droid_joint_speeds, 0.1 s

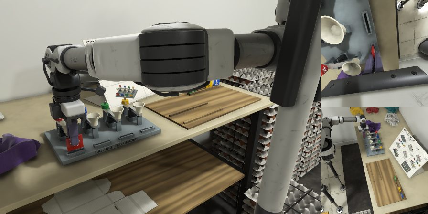R joints -107 93 100 92 87 80 94, 503 484 64, 0 0 -100, -98 -20 0, 4. Torso joints 650. Base. Camera -153 518 423, 84 -38 -39, -41 -91 1

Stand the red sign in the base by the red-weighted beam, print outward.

[0.00, -0.02, 0.02, 0.00, 0.02, -0.02, 0.00, 1.00, 0.000, 0.000, 0.000, 0.00]
